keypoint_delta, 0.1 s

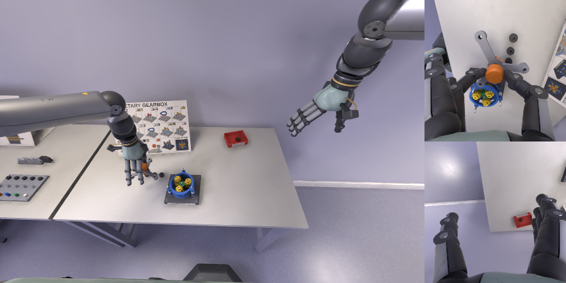R 337 346 384, 0 100 0, -100 0 2, 126, tips 0 -75 145, 23 74 147, 0 74 147, -23 74 147. L -305 577 397, 0 100 -4, 3 4 100, 25, tips 0 22 145, 23 -89 140, 0 -21 146, -23 -78 145. Base. Camera 743, 0 73 68, 100 0 0

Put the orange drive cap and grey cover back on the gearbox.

R500500500500500500500500500i500500500m500500500 L553492488501499485501500515t500482493i500502501m500528488r500500500 B500500500
